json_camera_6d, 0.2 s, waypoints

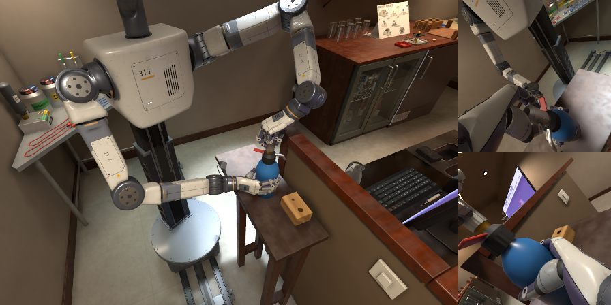R 156 86 967, 73 -40 55, 68 47 -56, 89, tips 15 -3 125, 21 103 124, 4 99 126, -12 101 123, -28 105 101. L 151 -36 853, 3 75 66, 100 -3 -2, 25, tips 15 -26 124, 24 -65 125, 6 -65 125, -10 -42 56, -22 -41 52. Base. Camera 820, -3 -75 -66
{"right": {"position": [0.156, 0.086, 0.967], "rotation": [0.033, -0.784, -0.620, 0.681, 0.472, -0.560], "gripper": 0.089, "thumb": [0.015, -0.003, 0.125], "index": [0.021, 0.103, 0.124], "middle": [0.004, 0.099, 0.126], "ring": [-0.012, 0.101, 0.123], "little": [-0.028, 0.105, 0.101]}, "left": {"position": [0.151, -0.036, 0.853], "rotation": [-0.006, -0.661, 0.751, 0.999, -0.028, -0.016], "gripper": 0.025, "thumb": [0.015, -0.026, 0.124], "index": [0.024, -0.065, 0.125], "middle": [0.006, -0.065, 0.125], "ring": [-0.010, -0.042, 0.056], "little": [-0.022, -0.041, 0.052]}, "base": [0.000, 0.000, 0.000]}

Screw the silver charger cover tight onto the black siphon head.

{"right": {"position": [0.155, 0.087, 0.967], "rotation": [0.036, -0.785, -0.619, 0.690, 0.468, -0.552], "gripper": 0.074, "thumb": [0.015, 0.032, 0.126], "index": [0.020, 0.082, 0.128], "middle": [0.005, 0.084, 0.126], "ring": [-0.012, 0.093, 0.124], "little": [-0.028, 0.105, 0.101]}, "left": {"position": [0.151, -0.035, 0.853], "rotation": [0.446, -0.600, 0.664, 0.894, 0.276, -0.352], "gripper": 0.027, "thumb": [0.016, -0.023, 0.124], "index": [0.024, -0.067, 0.125], "middle": [0.006, -0.067, 0.125], "ring": [-0.010, -0.042, 0.057], "little": [-0.021, -0.040, 0.052]}, "base": [-0.001, 0.000, 0.000]}
